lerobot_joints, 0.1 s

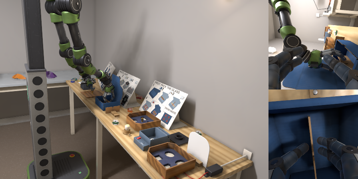R joints -35 13 51 -30 -39 -126, 463 17 53, -11 1 -99, -99 0 11, 17, tips 0 -18 145, 12 16 147, -12 16 147. L joints 31 10 41 46 -89 -138, 379 168 171, 1 -99 11, 0 -11 -99, 40, tips 0 29 146, 12 -28 147, -12 -28 147. Torso joints 844. Base. Camera -244 -1605 714, 49 82 -29, 86 -50 6
{"right_j1.pos": -35.1, "right_j2.pos": 12.7, "right_j3.pos": 51.3, "right_j4.pos": -29.8, "right_j5.pos": -39.2, "right_j6.pos": -125.5, "right_grip.pos": 13, "right_thumb_x.pos": 0.0, "right_thumb_y.pos": -17.5, "right_thumb_z.pos": 145.2, "right_index_x.pos": 11.5, "right_index_y.pos": 16.1, "right_index_z.pos": 146.8, "right_middle_x.pos": -11.5, "right_middle_y.pos": 16.1, "right_middle_z.pos": 146.8, "left_j1.pos": 30.8, "left_j2.pos": 9.9, "left_j3.pos": 41.2, "left_j4.pos": 45.6, "left_j5.pos": -88.7, "left_j6.pos": -137.8, "left_grip.pos": 32, "left_thumb_x.pos": 0.0, "left_thumb_y.pos": 29.1, "left_thumb_z.pos": 145.6, "left_index_x.pos": 11.5, "left_index_y.pos": -28.4, "left_index_z.pos": 147.0, "left_middle_x.pos": -11.5, "left_middle_y.pos": -28.4, "left_middle_z.pos": 147.0, "t1.pos": 843.5, "forward.pos": 0.0, "left.pos": 0.0, "turn_left.pos": 0.0}

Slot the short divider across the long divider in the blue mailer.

{"right_j1.pos": -35.1, "right_j2.pos": 9.0, "right_j3.pos": 62.5, "right_j4.pos": -26.8, "right_j5.pos": -46.6, "right_j6.pos": -128.7, "right_grip.pos": 25, "right_thumb_x.pos": 0.0, "right_thumb_y.pos": -25.4, "right_thumb_z.pos": 145.2, "right_index_x.pos": 11.5, "right_index_y.pos": 23.9, "right_index_z.pos": 146.8, "right_middle_x.pos": -11.5, "right_middle_y.pos": 23.9, "right_middle_z.pos": 146.8, "left_j1.pos": 30.8, "left_j2.pos": 9.9, "left_j3.pos": 41.4, "left_j4.pos": 45.6, "left_j5.pos": -88.7, "left_j6.pos": -137.7, "left_grip.pos": 32, "left_thumb_x.pos": 0.0, "left_thumb_y.pos": 29.1, "left_thumb_z.pos": 145.1, "left_index_x.pos": 11.5, "left_index_y.pos": -28.2, "left_index_z.pos": 147.1, "left_middle_x.pos": -11.5, "left_middle_y.pos": -28.2, "left_middle_z.pos": 147.1, "t1.pos": 843.6, "forward.pos": 0.1, "left.pos": 0.0, "turn_left.pos": 0.0}
